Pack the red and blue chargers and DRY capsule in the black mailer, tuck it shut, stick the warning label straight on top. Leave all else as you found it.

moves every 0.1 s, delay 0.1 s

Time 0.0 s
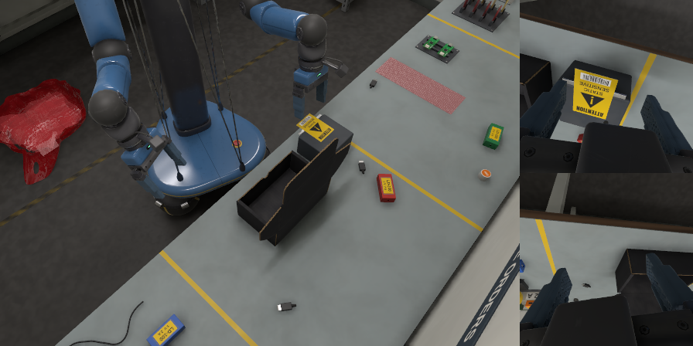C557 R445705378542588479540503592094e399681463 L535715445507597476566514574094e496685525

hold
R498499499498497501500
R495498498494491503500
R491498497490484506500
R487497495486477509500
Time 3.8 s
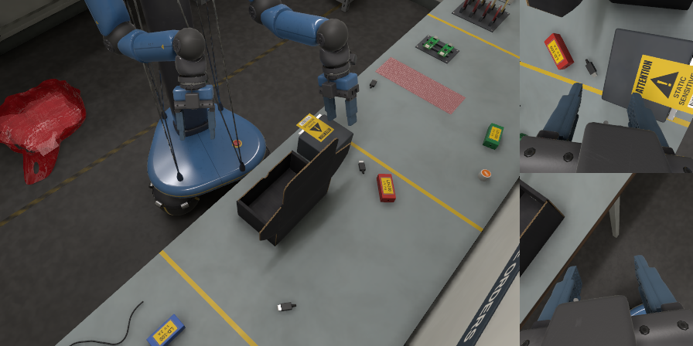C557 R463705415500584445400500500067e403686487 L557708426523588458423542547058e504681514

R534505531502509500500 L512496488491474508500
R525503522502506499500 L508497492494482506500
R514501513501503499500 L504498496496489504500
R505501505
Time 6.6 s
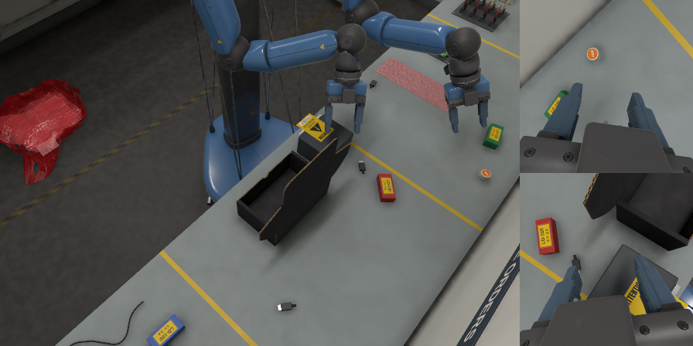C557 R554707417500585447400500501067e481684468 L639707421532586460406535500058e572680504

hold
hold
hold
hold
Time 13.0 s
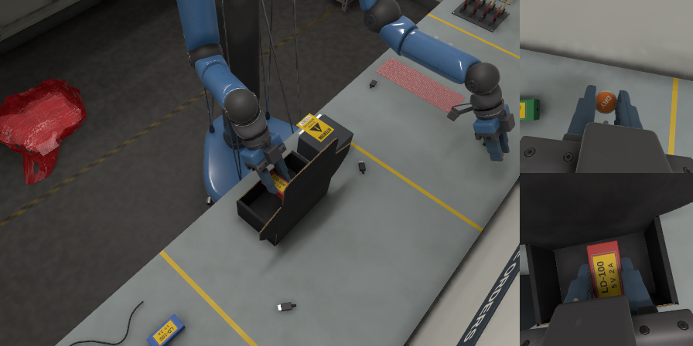C557 R510712376539585464432501427036e461687468 L659715403545579459432500426027e583670491

hold
R500500501
hold
R500501500
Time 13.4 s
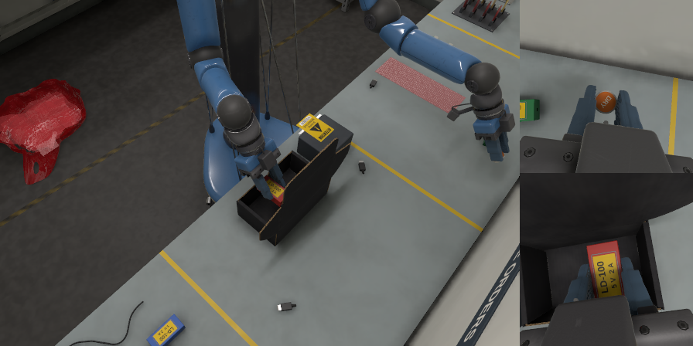C557 R508712374540584464433500426036e461687467 L659715404545579459432500426027e583670491

R502509499
R505519497
R507526496
R508530495
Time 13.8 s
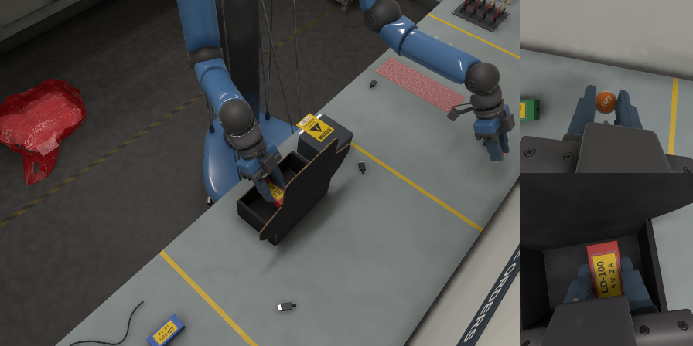C557 R510718373540585464433500426036e461687468 L659715403545579459432500426027e583670491

R507533495
R506532495
R505528495
R504522496
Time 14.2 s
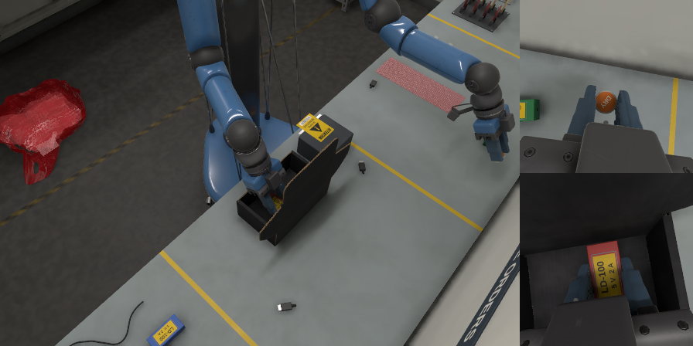C557 R513732371540585464433500426036e462687466 L659715403545579459432500426027e583670491

R502513498
R501505500500500500510
R500502501500500500509
hold
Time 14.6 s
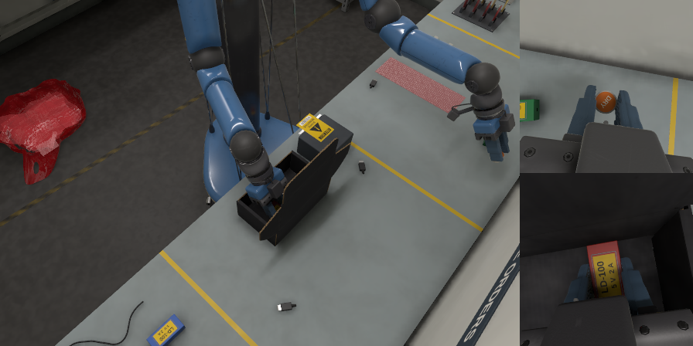C557 R514737370540584464433500426036e462687466 L659715403545579459432500426027e583670491

R500501500
hold
hold
hold
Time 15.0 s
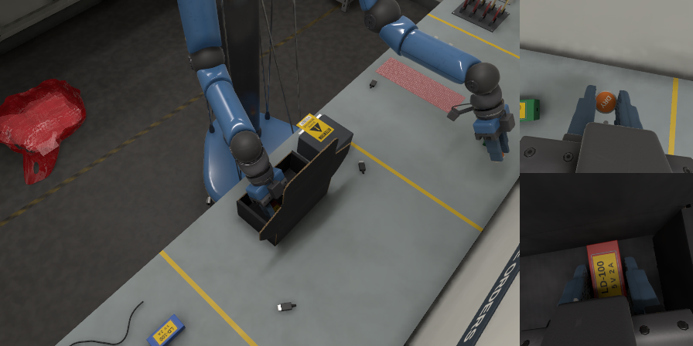C557 R514737370540585464433500426045e462687466 L659715403545579459432500426027e583670491

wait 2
R498490502 L492498504
R496478504 L482495508
R493464507 L470492514499501500500
R490454508500500500509 L460490519499502500500
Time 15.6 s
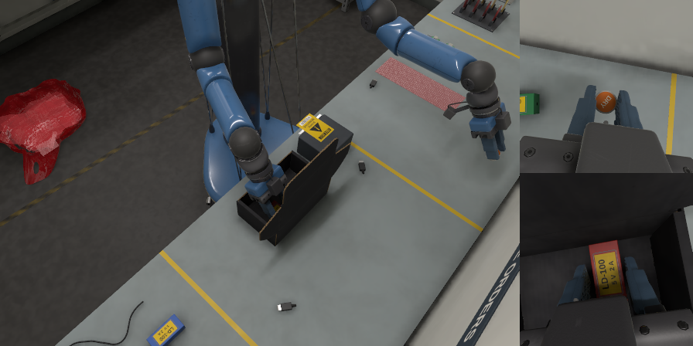C557 R513731371540585464433500426045e462687467 L654714406545579458432500426027e577675495

R488454505 L453489522500502499500
R487462500500501500532 L450488523500502500500
R485477492 L448489523500502500500
R483492484501501500540 L448489523501502500500
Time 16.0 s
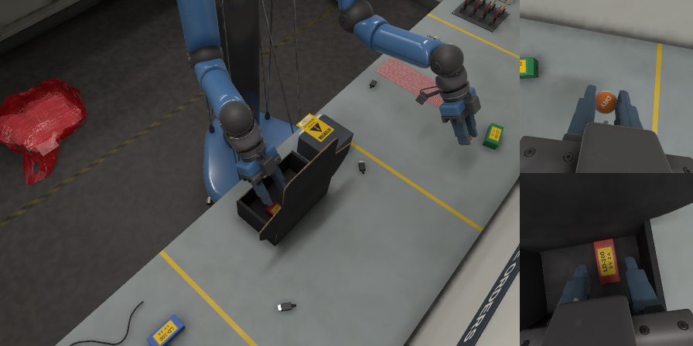C557 R508714373539584463432500427045e461687467 L635709414545578457430500428027e567681505

R479500476501501500540 L448489523501502500500
R474503470500502500540 L449489522500502500500
R468504466500502501535 L452489521500502501500
R467504464500502501500 L457490520500502501500
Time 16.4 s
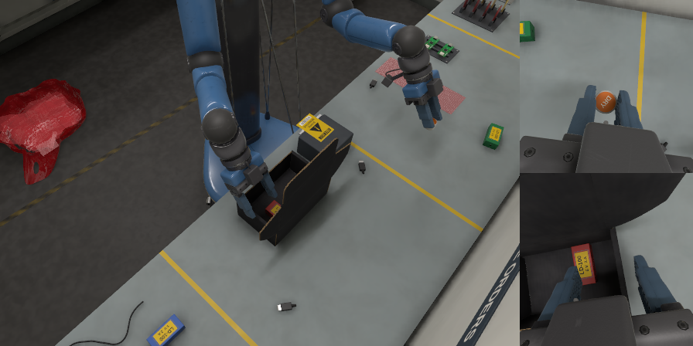C557 R499713363539585463431501428074e462686459 L613704424544578456428500430027e556686519

R473503470499502500500 L467493515500502500500
R482502480499502500500 L478496510
R491501491 L489498505
hold
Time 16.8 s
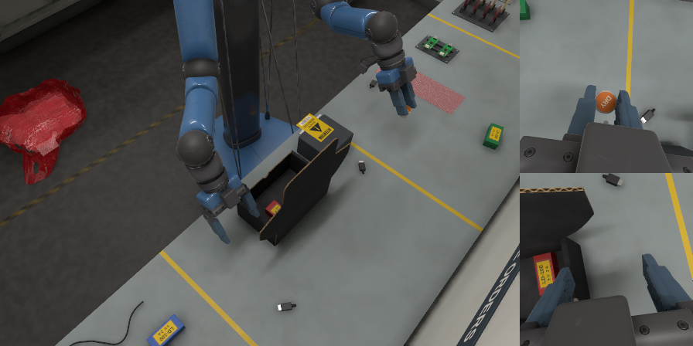C557 R487714350538585462429500430085e461684450 L597701431542578454427500432027e551687528

hold
hold
R500500500
hold
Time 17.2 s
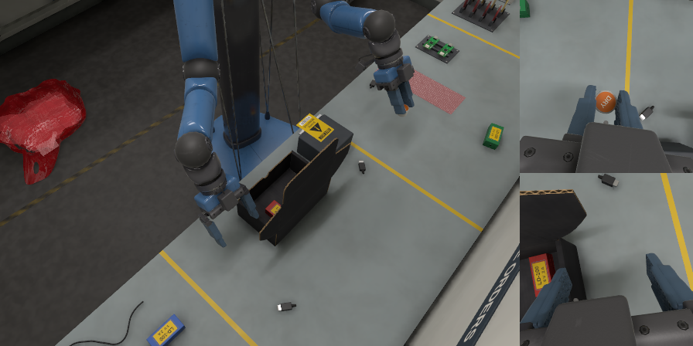C557 R487714349537585462428500430094e460683449 L597701431542578454426500432027e551687528

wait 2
B500499500
B499494501
B497488503
B496481504
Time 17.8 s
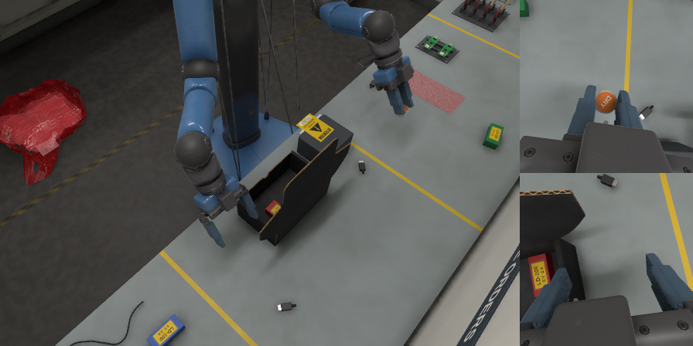C557 R486714349537585462429500430094e460683449 L596701431542579454427500432027e550687528

B494475505
B493470506
B492465507
B492461508
